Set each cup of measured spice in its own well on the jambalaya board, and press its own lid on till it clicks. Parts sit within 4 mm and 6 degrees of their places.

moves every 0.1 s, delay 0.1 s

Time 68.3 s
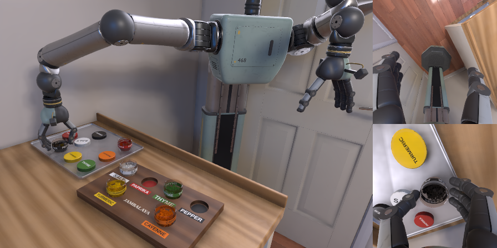C523 R385617461500600500411500454055t500463645i523534647m500535647r477534647e449512448 L604559428500600499403500476126t500576645i523426647m500426647r477426647e660472477

Rt500505500i500495500m500495500r500494500
Rt500505500i500495500m500495500r500494500
Rt500500499i500495500m500499500r500494500
Ri500494500r500494500
Rt500499500i500495500r500494500
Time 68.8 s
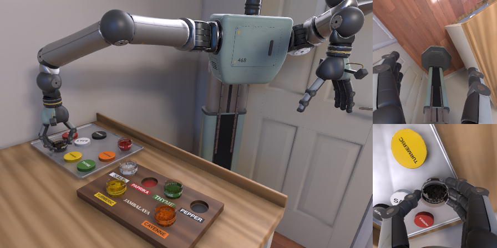C523 R385617461500600500411500454051t500465645i523527647m500533647r477526647e449512448 L604559428500600499403500476126t500576645i523426647m500426647r477426647e660472477

Ri500495500r500494500
Ri500494500r500494500
Ri500494500r500494500
Ri500498500r500499500
Rt500505499i500499499m500498499r500498499
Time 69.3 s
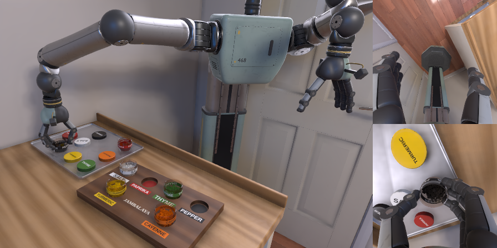C523 R385617461500600500411500454052t500463645i523522647m500532647r477521648e449512448 L604559428500600499403500476126t500576645i523426647m500426647r477426647e660472477

Rt500510498i500498498m500495499r500496498
Rt500513497i500495498m500494499r500494497
Rt500512498r500494498e499494502
Ri500494499m500494499r500494498e497489505
Re496488506
R501495502
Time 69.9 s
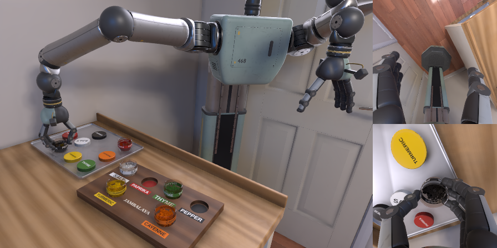C523 R385617461500600500411500454048t500465645i523522647m500531646r477520647e448508450 L604559428500600499403500476126t500576645i523426647m500426647r477426647e660472477

R501487502
R502476501
R503464499e508479498
R510461497e514477494
R526468489
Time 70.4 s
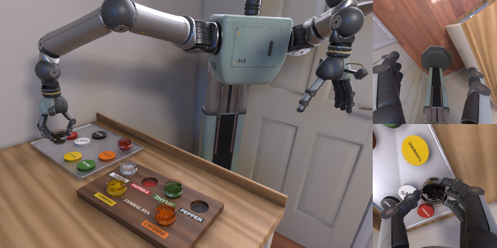C523 R386604460500600500411500454048t500465645i523522647m500531646r477520647e453500448 L604559428500600499403500476126t500576645i523426647m500426647r477426647e660472477

R540480481
R547491476
R548498476
R550500476
R549500477e545492484
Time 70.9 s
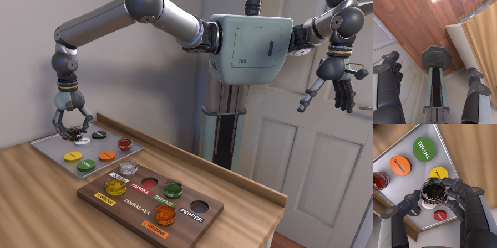C523 R413599446500600500411500454048t500465645i523522647m500531646r477520647e476494435 L604559428500600499403500476126t500576645i523426647m500426647r477426647e660472477

R549499477e544491488
R549499477e545493490
R549499477e546495492
R550500476e547496495
R549500476e545494499
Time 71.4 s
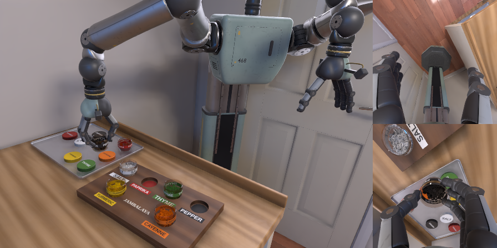C523 R437600434500600500411500454048t500465645i523522647m500531646r477520647e501490430 L604559428500600499403500476126t500576645i523426647m500426647r477426647e660472477

R549499476499500499500e545495501
R549498476e544496503
R549499476e543498505
R550500476e542497508
R549500477e539497510
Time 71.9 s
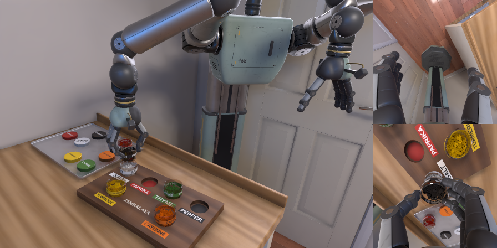C523 R463600420500600500411500454048t500465645i523522647m500531646r477520647e525488432 L604559428500600499403500476126t500576645i523426647m500426647r477426647e660472477

R549499476e537497511
R549499476e531493513
R550499476e528493514
R549499476e526498512
R548499476e525501511
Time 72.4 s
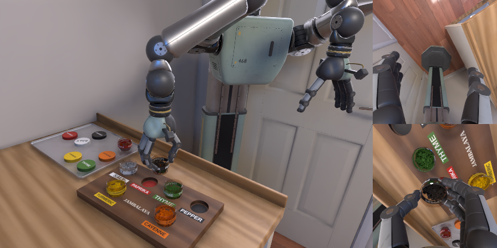C523 R490600406500600500411500454048t500465645i523522647m500531646r477520647e543486439 L604559428500600499403500476126t500576645i523426647m500426647r477426647e660472477

R544500478e521501510
R539500482e515502508
R530499486
R520499491
R513499494
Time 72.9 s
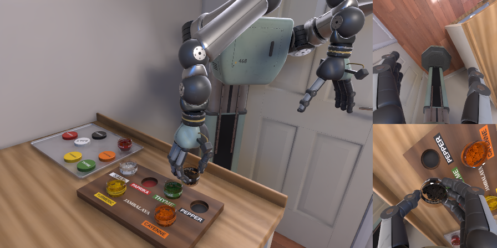C523 R509600397500600500411500454048t500465645i523522647m500531646r477520647e551486443 L604559428500600499403500476126t500576645i523426647m500426647r477426647e660472477

R506499498
hold
hold
hold
hold
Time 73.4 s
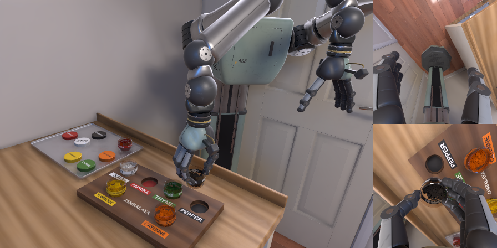C523 R510601396500600500411500454048t500465645i523522647m500531646r477520647e552486443 L604559428500600499403500476126t500576645i523426647m500426647r477426647e660472477

R499499501
R498499501
hold
hold
hold
R503501494
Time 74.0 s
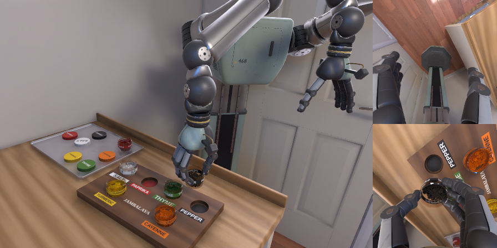C523 R510601396500600500411500454048t500465645i523522647m500531646r477520647e551486443 L604559428500600499403500476126t500576645i523426647m500426647r477426647e660472477

R507503486
R509509480
R508514480
R505518487
R502518496
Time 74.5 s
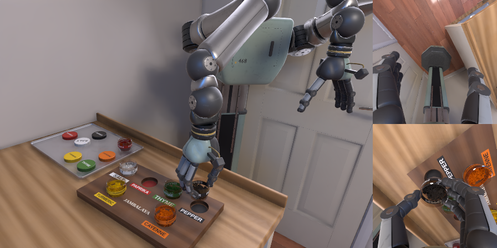C523 R513607387500600500411500454048t500465645i523522647m500531646r477520647e548492439 L604559428500600499403500476126t500576645i523426647m500426647r477426647e660472477

R500514501e497509495
R500509502e497505496
R500508502
R500509501
R500508501
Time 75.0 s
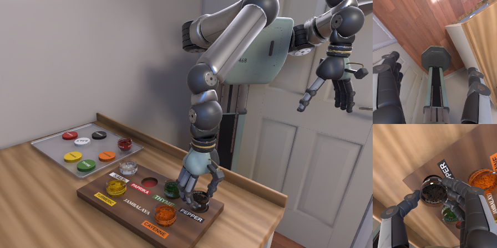C523 R513614387500600500411500454048t500465645i523522647m500531646r477520646e548496437 L604559428500600499403500476126t500576645i523426647m500426647r477426647e660472477

R499507501i500494498r500495499
R499503501
hold
hold
hold
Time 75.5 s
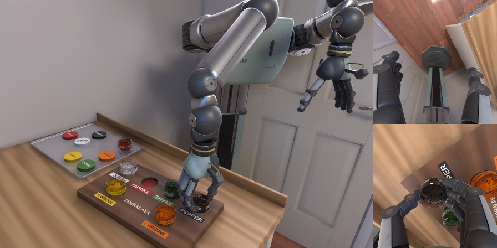C523 R513615386500600500411500454048t500465645i523521646m500530646r477520646e547497437 L604559428500600499403500476126t500576645i523426647m500426647r477426647e660472477

hold
Rt500506499i500497499m500497500r500498500
R499499502t500501500i500500501m500499500r500500501
Rt500499500i500501500m500501500r500501500
hold
Rt500499500i500501500m500501500r500501500
Rt500499500i500502500m500502500r500502500
Rt500495500i500506500m500505500r500506500
R500498501t500491500i500514500m500509500r500512500
R500497501t500488500i500518500m500511501r500518500
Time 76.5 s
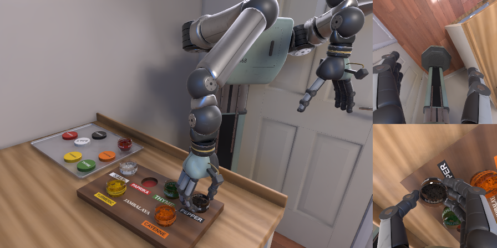C523 R513615387500600500411500454055t500461645i523526647m500534646r477524647e548497437 L604559428500600499403500476126t500576645i523426647m500426647r477426647e660472477

R500496501t500493500i500514500m500507500r500516500
R501492501t500498500m500503500
R501487501
R500482501t500503500
R499479502t500503500
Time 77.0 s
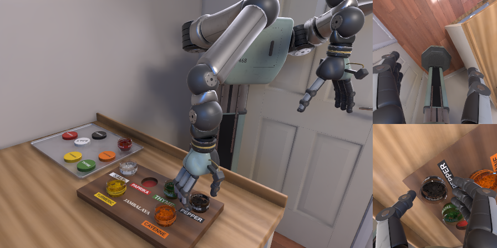C523 R513610387500600500411500454070t500454645i523542647m500542647r477541647e548494438 L604559428500600499403500476126t500576645i523426647m500426647r477426647e660472477

R494477508500502500500t500503500
R487477516500503500500e499483507
R477483528500504500500e498485506
R469491538500504500500e497490503
R465497541500504500500e495494500
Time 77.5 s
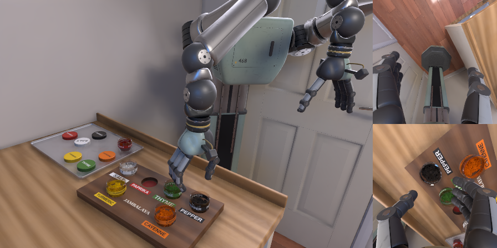C523 R504600398500600499409500459068t500456645i523542647m500542647r477541647e549486442 L604559428500600499403500476126t500576645i523426647m500426647r477426647e660472477

R465500542500504500500e491497497
R465501542501504500500e490498495
R464501542501504500500e485499492
R464502543500504500500e482500491
R465502543500504501500e479499491
